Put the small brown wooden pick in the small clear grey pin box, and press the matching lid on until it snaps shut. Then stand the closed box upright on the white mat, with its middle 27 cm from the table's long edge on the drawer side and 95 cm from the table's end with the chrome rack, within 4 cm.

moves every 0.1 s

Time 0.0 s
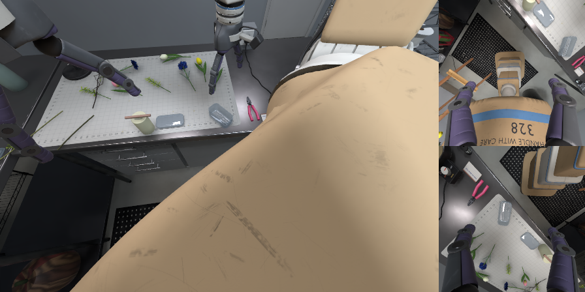C564 R505580349500600500440500420126t500426646i500574647e555488344 L453545282500600500560500580126t500575646i500426647e448477220

R500501498 L500501497
R500503498 L500504497
R500509498e501505496 L501510498e506507499
R500517498e501513495 L500518498e506515497
R501524498e500518496 L500525497e505520497
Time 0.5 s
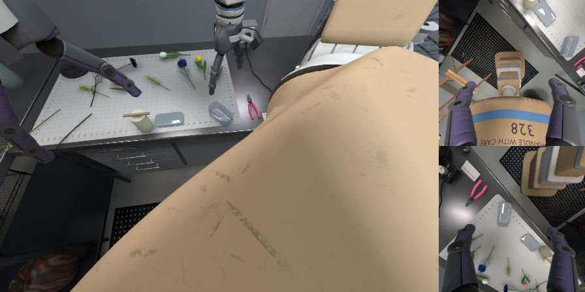C564 R505580349500600500440500420126t500426646i500574647e554486343 L453545282500600500560500580126t500575646i500426647e448475220

R500528499e499520499 L500529497e501520499
R500525499e499518498 L500525498e502519499
R500522498e501517497 L500522498e504519499
R500519498e502517496 L501520497e505519498
R500521498e502518497 L501521497e504519498
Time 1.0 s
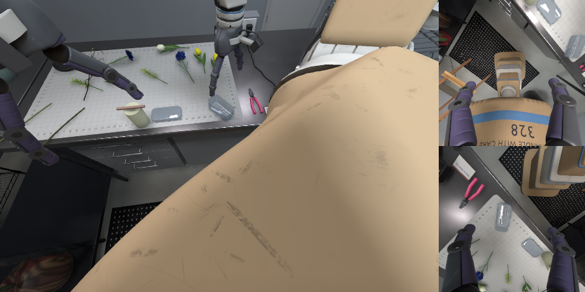C564 R505581349500600500440500420126t500426646i500574647e554486343 L453546282500600500560500580126t500575646i500426647e448475219

R500520498e501517497 L500521498e504519499
R500516498e503515494 L500516498e506518498
Re503508494 Le507511497
hold
hold
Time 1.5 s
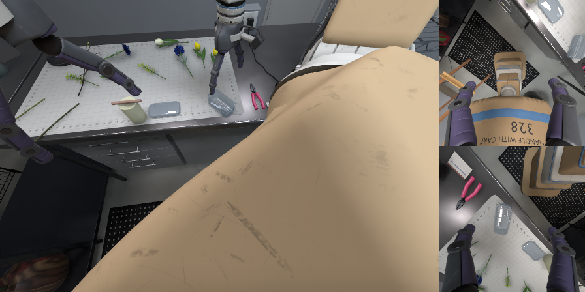C564 R505579348500600500440500420126t500426646i500574647e555486342 L453544282500600500560500580126t500575646i500426647e450475218

L500503498
R500502499
hold
R501501499
R501500501500502502500
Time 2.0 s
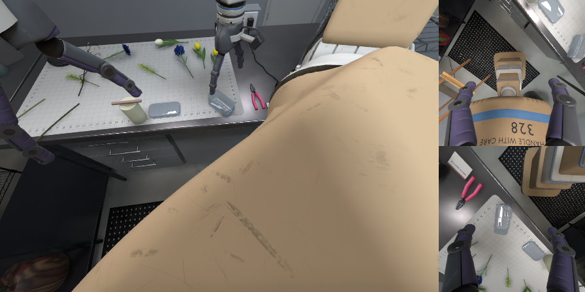C564 R505580349500600500440500420126t500426646i500574647e555486342 L453545282500600500560500580126t500575646i500426647e450475218

R502499505500503504500
R503498509499505506500
R504498512499507507500e522507497
R505498515498508509500e525509496
R505499516497508510500
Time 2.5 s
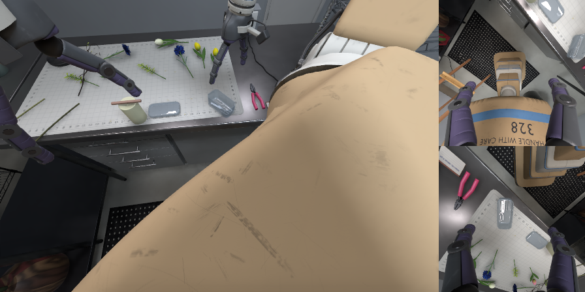C564 R507578356486599497432488428126t500426646i500574647e565491342 L453545282500600500560500580126t500575646i500426647e450475218

R505502516496509512500
R504506515495509513500
R501510513494508514500
R496513510494506515500
R491517506493504515500e519542506
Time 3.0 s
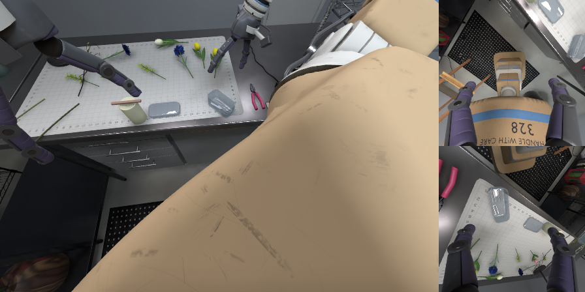C564 R506583363460591489429462440126t500426646i500574647e581509345 L453545282500600500560500580126t500575646i500426647e449475217

R484521502491502515500e510547510
R475524497491498514500e500552515
R466525491491494513500e488549518
R458523485493491512500
R453520480495488510500e469543520
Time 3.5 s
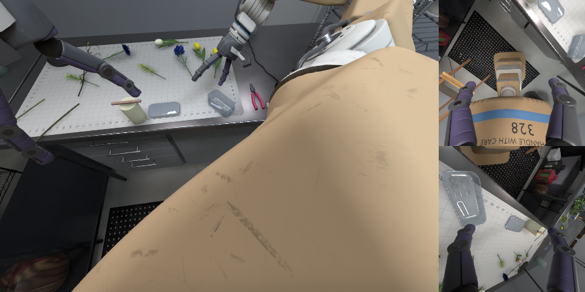C564 R488594359442576470447437443126t500426646i500574647e579536353 L453545282500600500560500580126t500575646i500426647e449475217

R449516475497485508500e459531521
R447511473501482506500e451517520
R449507472504481504500e446508518
R453505473507480502500e444498514
R458502476511480501500e444487511
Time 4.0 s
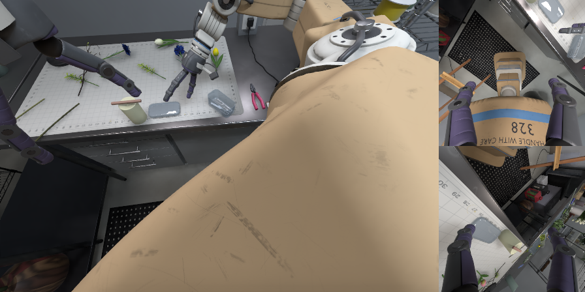C565 R462599345450573454475437426126t500426646i500574647e552545362 L453545282500600500560500580126t500575646i500426647e450475217

R463499481514481500500e446479507
R469497488517482498500e448470503
R475495496519484497500e454465498
R479492502520486497500e459462493
R482490507520487497500e464460490
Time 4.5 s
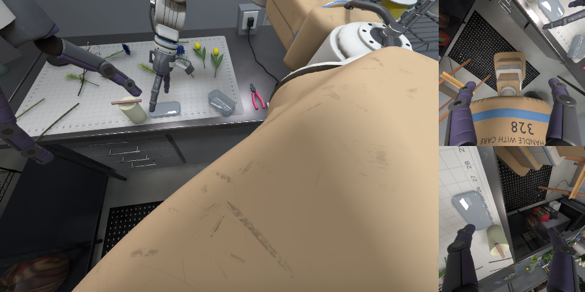C564 R447596343466588467500465406126t500426646i500574647e527531362 L453545282500600500560500580126t500575646i500426647e450475217

R486488512519489497500e469462487
R489486515519492497500e475465486
R492485516518494497500e479468485
R494486515515495497500e484473486
R496488512512496498500e487478488
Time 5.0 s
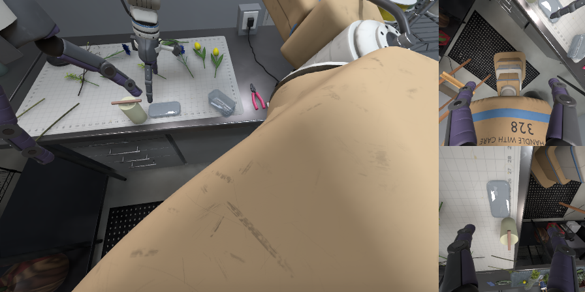C564 R442589352473596490513493401126t500426646i500574647e515515356 L453545282500600500560500580126t500575646i500426647e450475218

R497491508509498499500e492483491
R498494504
R500498501502500500500
hold
hold
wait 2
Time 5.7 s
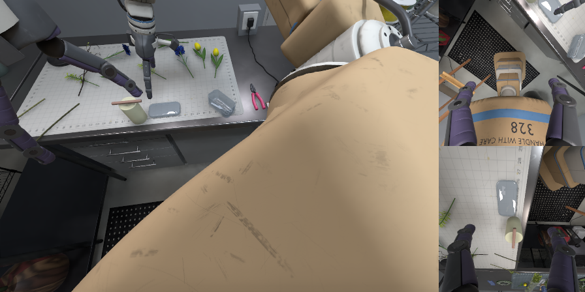C564 R442587354474596496514500401126t500426646i500574647e513512354 L453545282500600500560500580126t500575646i500426647e450475218

hold
R501501496
hold
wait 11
R500501498t500510500i500490500
Rt500512500i500488500
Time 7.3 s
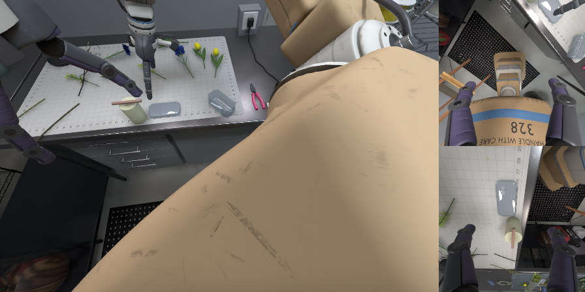C564 R442587354474596496514500401126t500427646i500572647e513512354 L453545282500600500560500580126t500575646i500426647e450475218

Rt500511500i500489500
Rt500508499i500490499
Rt500506500i500489500
Rt500506500i500489500
Rt500506500i500488500
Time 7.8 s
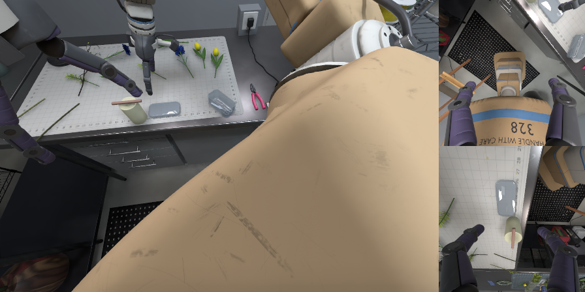C564 R442587354474596496514500401094t500443646i500553647e513512354 L453545282500600500560500580126t500575646i500426647e450475218

Rt500507500i500489497
Rt500507500i500489493
Rt500508500i500488487
Rt500508498i500488486
Rt500508495i500489490
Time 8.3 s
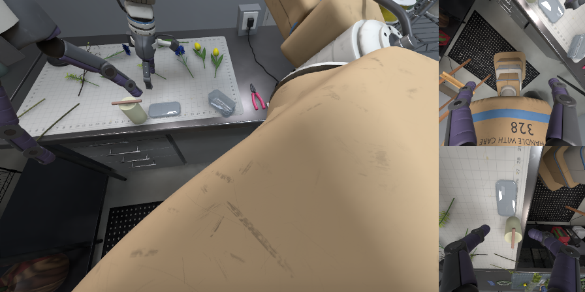C564 R442587354474596496514500401064t500454646i500534635e513512354 L453545282500600500560500580126t500575646i500426647e450475218

Rt500508491i500489495
Rt500509489i500490499
Rt500511489i500495500
Rt500510492i500495500
Rt500508496
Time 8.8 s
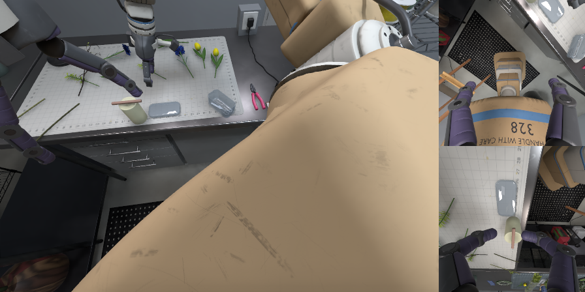C564 R442587354474596496514500401037t500469631i500523631e513512354 L453545282500600500560500580126t500575646i500426647e450475218

Rt500506499
Rt500505500
Rt500504500
R500501498t500505498i500496498
R499501498t500503500i500499500
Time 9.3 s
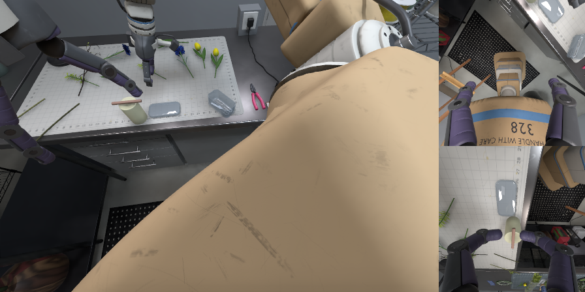C564 R442587354474596496514500401026t500477630i500520630e513512354 L453545282500600500560500580126t500575646i500426647e450475218

R497502498t500502499i500495498
R496502497500500499500t500501501i500502501
R496503497
R495503497
R494504497
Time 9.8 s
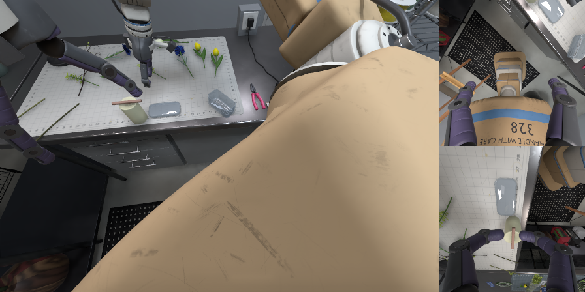C564 R439588353475597496514499401023t500480630i500519630e510512353 L453545282500600500560500580126t500575646i500426647e450475218

R493504496
R492504496501500500500
R491504496
R491504496
R491504496500500499500
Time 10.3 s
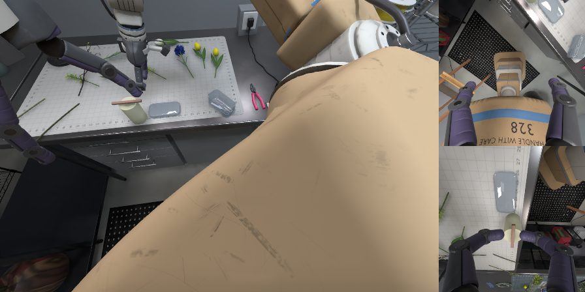C564 R435590352475597497514500401024t500480630i500520630e505513350 L453545282500600500560500580126t500575646i500426647e450475218

R490505496
R489506496
R489506496501500500500
R489506495
R489506495
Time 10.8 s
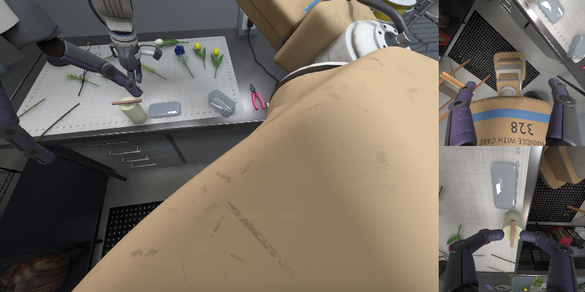C564 R429593351476597497514500401024t500480630i500520630e499515346 L454545282500600500560500580126t500575646i500426647e450475218

R488506496500500499500
R488506496
R488506495
R489506495501499500500
R490506496
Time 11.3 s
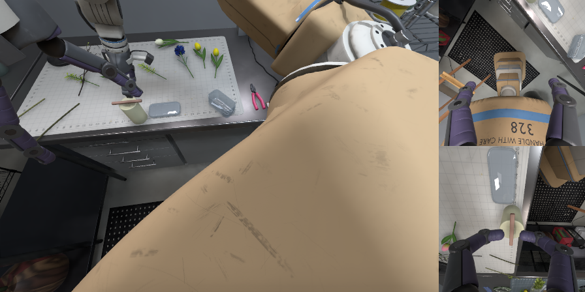C564 R422596349478597496515500401024t500480630i500520630e491518341 L454545282500600500560500580126t500575646i500426647e451475218

R490506496
R490505496
R490505496501500499500
R491505496
R492504495
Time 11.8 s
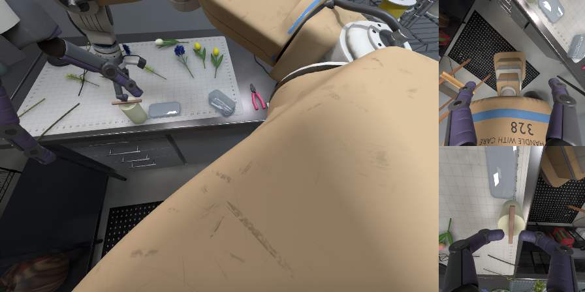C564 R417598348479598497515500401024t500480630i500520630e484521334 L454545282500600500560500580126t500575646i500426647e451475218

R493504495500500500500
R494505496
R494505496
R494503497
R495502497
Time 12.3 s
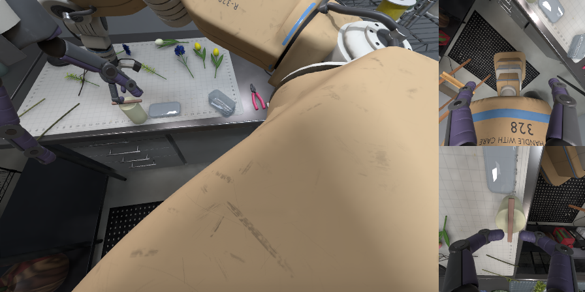C564 R412600347479598496515500401024t500480630i500520630e479525328 L454545282500600500560500580126t500575646i500426647e451475218

R497502497
R498503497
R499502497501500500500
hold
hold
